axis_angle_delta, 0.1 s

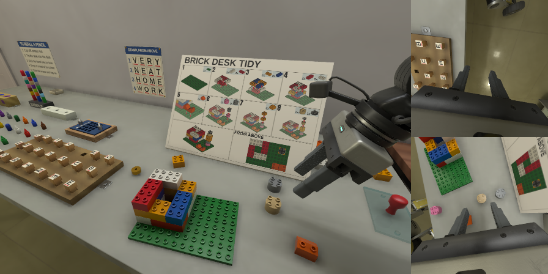R 382 -174 104, 19 41 -89, 91 -41 0, 50. L 340 380 122, 0 0 -100, -87 50 0, 44. Base. Head 0 30. Camera 130 0 336, 87 0 -50, 0 -100 0

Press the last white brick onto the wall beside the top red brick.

right position: 2.9 -6.6 -0.1; rotation: 0.00 0.00 -1.00 3.0
left position: 0.0 0.0 0.0; rotation: 0.99 -0.14 -0.01 0.1
base: 0.0 0.0 0.0
head: -0.1 0.0
